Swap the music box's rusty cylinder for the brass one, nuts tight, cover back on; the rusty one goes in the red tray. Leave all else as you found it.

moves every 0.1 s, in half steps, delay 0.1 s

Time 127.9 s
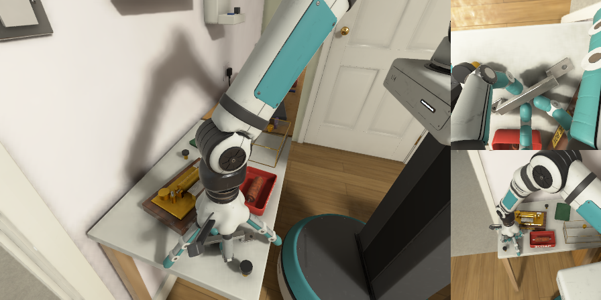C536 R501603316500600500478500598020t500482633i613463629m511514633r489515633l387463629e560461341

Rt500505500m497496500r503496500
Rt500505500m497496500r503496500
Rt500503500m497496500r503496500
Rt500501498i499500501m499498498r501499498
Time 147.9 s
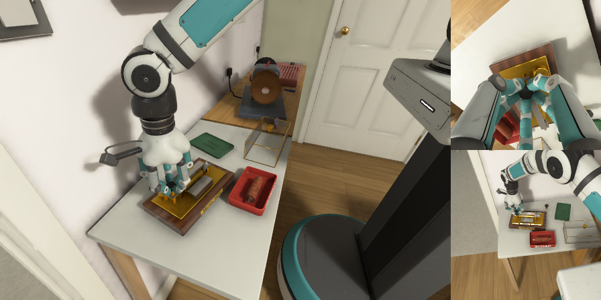C536 R471583337501600500547500588018t500483646i516495646m510514646r490514646l484495646e554464355

R503498500501606501500t500499500i501500500m500501500r500501500l499500500
R503498500500578500500
R503498500500536500500t500499500m500501500r499500500
Rt500499500i500500499r499500500l499499500
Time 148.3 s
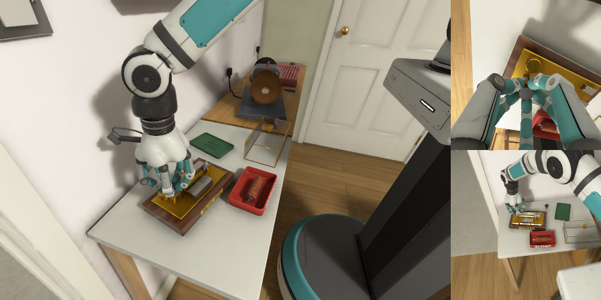C536 R471583337500600500591500543022t500482647i518494646m512516647r490516647l482495646e554464355

Rt500498500i501500500m500501500r498501500l498499500
Rt500495500i505498499m502504499r497504499l495498500
Rt500495500i506498500m503504499
R501496501500480500500r498502500
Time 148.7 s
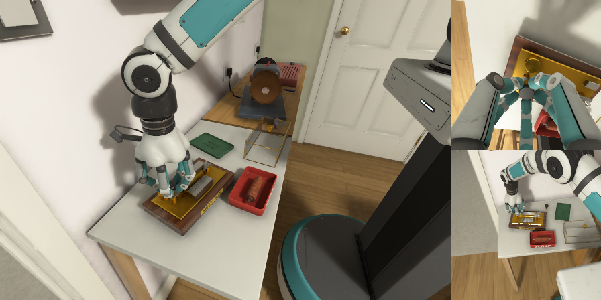C536 R471583337500600500591500541027t500479647i520493646m513518646r488518646l480494646e554464355

R501494501500440500500i501500501
R503492503499408501500m500500501
R503492503499398501500
R503492503500396500500
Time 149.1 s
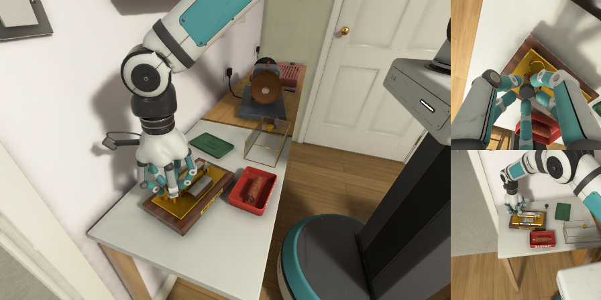C536 R471582337500600500560500580032t500476647i523493647m515520646r486519647l477493646e555463355

R501494501500396500500
R501496501500396500500
R501496501500398500500
R501498501500398500500
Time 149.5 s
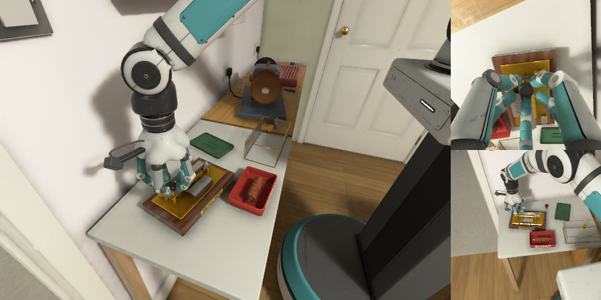C536 R471582337500600500487500599032t500476647i522493647m514519647r486519647l477493646e555463355

R503498500500396500500
R504498501500396500500
R503496503500396500500
R501496501500396500500
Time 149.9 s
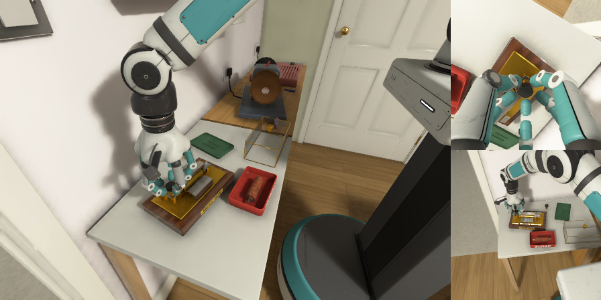C536 R471582337500600500421500561032t500476647i522493647m514519647r486519647l477493646e555463355

R501498501500398500500
R501498501500398500500
R501498501500396500500
R501498501500396500500
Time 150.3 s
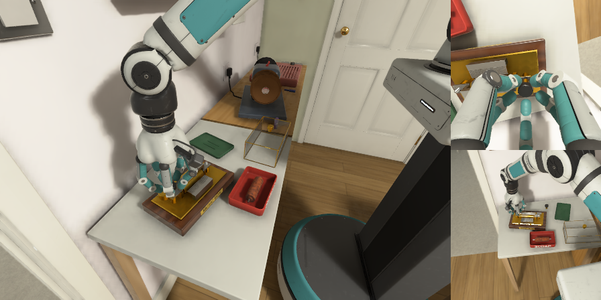C536 R471582337500600500401500488032t500476647i522493647m514519647r486519647l477493646e555463355

R504498501500396500500
R504496501500398500500
R501496501500398500500
R501498501500396500500
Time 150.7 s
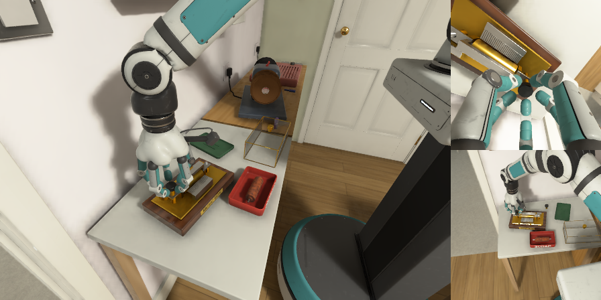C536 R471582337500600500438500422031t500476647i522493647m514519647r486519647l477493646e555463355

R501498501500396500500
R503498500500396500500
R503498500500396500500
R504500501500398500500
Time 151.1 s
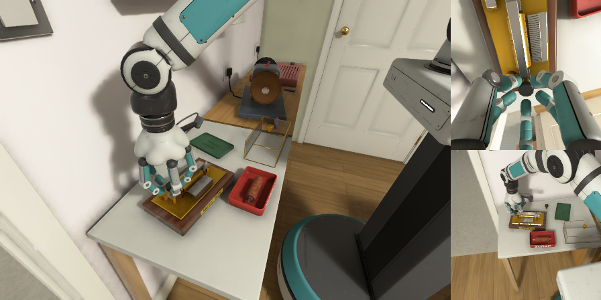C536 R471582337500600500512500401031t500476647i522493647m514519647r486519647l477493646e555463355

R503502503500398500500
R503502503500396500500
R501502501500396500500t500501500i499500500m499499500r500499500
R501502501500396500500t500505500i496501500m497496500r502496500l503501501
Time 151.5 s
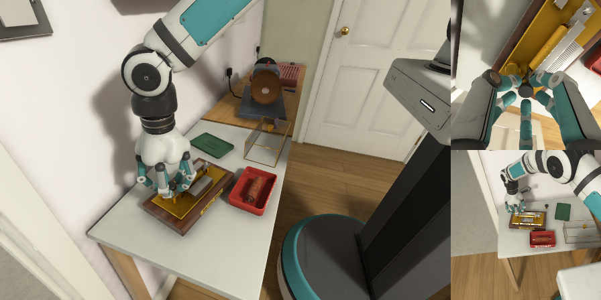C536 R471582337500600500578500438031t500476647i522493647m514519647r486519647l477493646e554464355

R501500501499396501500i495501500m497495500r503496500l504501501
R504498501499420501500t500505500i495502500m497495499r503496500l504501500
R504496501500462500500t500505500i495502500m496495500r503496500l506501500
R501496501t500501500i499500500m500499500r503496500l506502500
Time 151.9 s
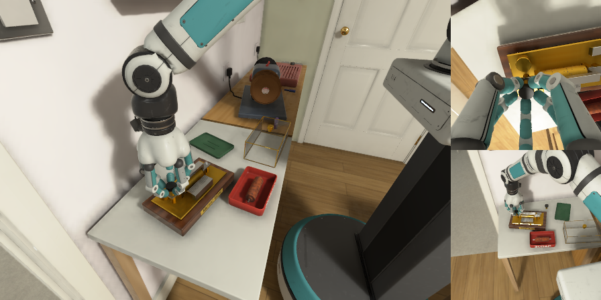C536 R471583337500600500600500497022t500481647i519494647m511516647r489515647l480494647e554464355

Rr503495500
Rt500503498i496501498m499496498r502498498l502501498
R501498501500524500500t500507497i491503496m495491496r504494496l506502496
R501500501500566500500t500510496i486505493m492487493r507491493l510503494
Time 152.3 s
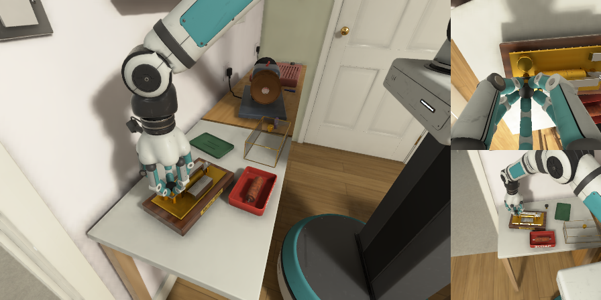C536 R471583337500600500600500496020t500481647i519494647m511516647r490514648l483495647e554464355

R501498501500596500500t500509496i488504494m492490494r506491494
R501498501500604500500i488504494m492489494r506490494
R501498501500604500500t500510495i486505492m491488492r507488492l512503493
R503498503501606501500i485506492m490487491r508487492l513503493
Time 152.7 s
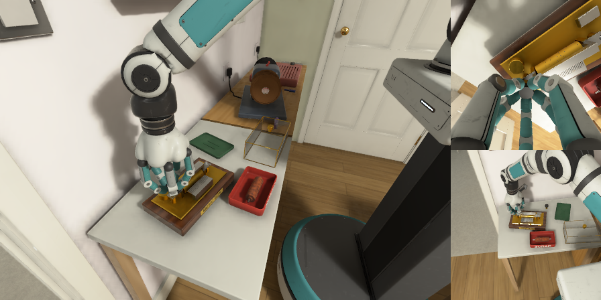C536 R471583337501600500574500433018t500483647i517494647m510515647r491514647l484495647e554464355

R504498501501606501500
R503498500500606500500r508488492
R501498501499606501500
R501498501499606501500
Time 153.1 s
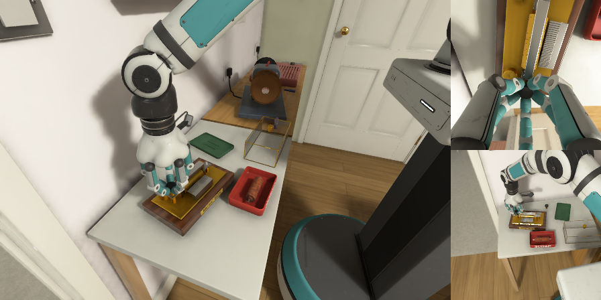C536 R471583337500600500504500400018t500483647i517495647m509514647r490513647l484495646e554464355

R503498500500604500500
R503496500500604500500
R503496500500606500500
R503498500500606500500
